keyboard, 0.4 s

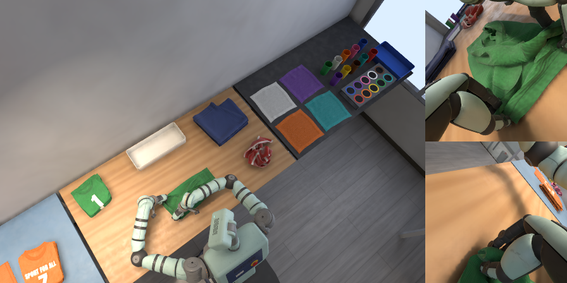R -108 1868 293, 0 100 0, -78 0 -62, 3, tips 12 23 104, 19 38 104, 2 39 105. L -200 1866 390, 0 100 1, -79 0 -61, 3, tips 14 -30 105, 18 -45 106, 4 -45 105. Base. Camera 2662, 5 92 39, 100 -5 0

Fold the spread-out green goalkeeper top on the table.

R> r3 w1 x3 thumb 1 9 -6 index -1 -8 -4 middle 0 -3 -2 L> d1 r4 x3 thumb 1 -4 -4 index 0 3 -2 middle 0 2 -1
